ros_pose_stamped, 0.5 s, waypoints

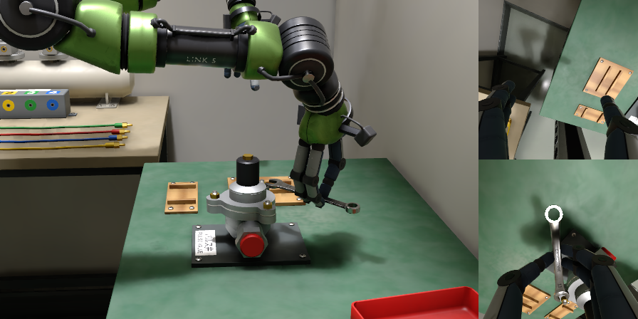R 543 -124 98, -5 4 -100, -71 -71 0, 7, tips 0 -14 144, 12 11 146, -12 10 146. L 459 324 192, 0 -1 -100, 26 -97 1, 126, tips 0 75 145, 12 -73 147, -12 -74 147. Base. Camera 366 -1021 457, 6 95 -32, 100 -6 0
right_pose: {position: {x: 0.5428, y: -0.1242, z: 0.0985}, orientation: {x: -0.924, y: 0.382, z: 0.030, w: 0.010}}
right_gripper: {position: 0.0071}
right_thumb: {thumb_x: 0.0000, thumb_y: -0.0137, thumb_z: 0.1444}
right_index: {index_x: 0.0115, index_y: 0.0108, index_z: 0.1459}
right_middle: {middle_x: -0.0115, middle_y: 0.0103, middle_z: 0.1462}
left_pose: {position: {x: 0.4590, y: 0.3244, z: 0.1921}, orientation: {x: 0.991, y: 0.132, z: -0.001, w: 0.003}}
left_gripper: {position: 0.1261}
left_thumb: {thumb_x: 0.0000, thumb_y: 0.0755, thumb_z: 0.1454}
left_index: {index_x: 0.0115, index_y: -0.0734, index_z: 0.1469}
left_middle: {middle_x: -0.0115, middle_y: -0.0736, middle_z: 0.1470}
base: {forward: 0.0000, left: 0.0000, turn_left: 0.000}

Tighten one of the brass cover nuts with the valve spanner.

right_pose: {position: {x: 0.5560, y: -0.1168, z: 0.1201}, orientation: {x: -0.941, y: 0.336, z: 0.031, w: 0.008}}
right_gripper: {position: 0.0000}
right_thumb: {thumb_x: 0.0000, thumb_y: 0.0081, thumb_z: 0.1335}
right_index: {index_x: 0.0115, index_y: -0.0051, index_z: 0.1393}
right_middle: {middle_x: -0.0115, middle_y: -0.0087, middle_z: 0.1372}
left_pose: {position: {x: 0.4584, y: 0.3240, z: 0.1925}, orientation: {x: 0.991, y: 0.132, z: -0.001, w: 0.003}}
left_thumb: {thumb_x: 0.0000, thumb_y: 0.0754, thumb_z: 0.1454}
left_index: {index_x: 0.0115, index_y: -0.0738, index_z: 0.1468}
left_middle: {middle_x: -0.0115, middle_y: -0.0734, middle_z: 0.1472}
base: {forward: 0.0001, left: 0.0001, turn_left: 0.000}
